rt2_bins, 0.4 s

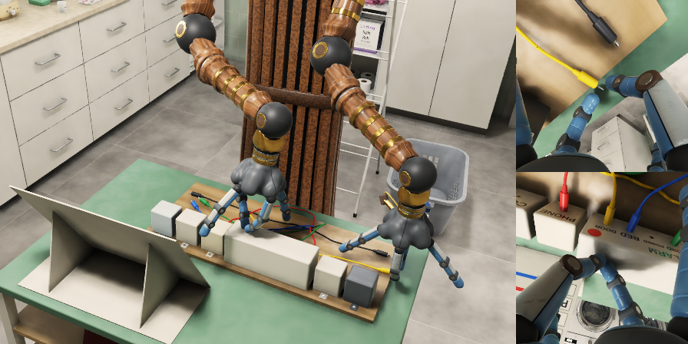R 673 63 974, 16 -14 -98, 63 77 -1, 0, tips 0 -6 179, 125 0 173, 0 9 178, -124 0 173. L 612 441 885, 1 2 -100, -99 15 0, 21, tips 0 20 179, 144 0 159, 0 -20 179, -145 0 158. Camera 1743 361 1854, -81 -21 -55, -28 96 5

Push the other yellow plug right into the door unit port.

0 128 128 128 128 128 128 255 128 128 128 128 128 128 128 128 128 128 128 128 127 110 139 116 130 149 228 128 128 128 130 128 126 128 128 128 128 128 128
